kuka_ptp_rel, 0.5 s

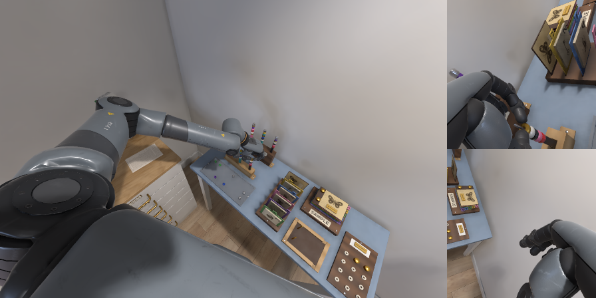R joints 62 138 -79 68 -43 86 112, 254 -681 1361, -26 -12 -96, 93 24 -28, 96, tips 17 -13 122, 29 106 123, 6 107 125, -18 107 121. L joints 59 53 -87 102 61 -28 10, 549 53 941, 1 0 -100, -49 87 0, 2, tips 17 -31 108, 25 -56 109, 6 -45 65, -13 -42 58. Torso joints 812. Base. Head 22 53. Camera 119 27 1558, 56 22 -80, 37 -93 0

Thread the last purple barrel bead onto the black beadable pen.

R: PTP_REL {A1 -0.01, A2 -0.05, A3 0.00, A4 -0.06, A5 0.00, A6 0.00, A7 -0.01}
L: GRIP(11.8)
L: SET_thumb({thumb_x 0.0, thumb_y 4.7, thumb_z -0.2})
L: SET_index({index_x 1.1, index_y -9.8, index_z 0.1})
L: SET_middle({middle_x 0.0, middle_y 0.2, middle_z 6.6})
L: SET_ring({ring_x 0.0, ring_y 1.2, ring_z 6.1})
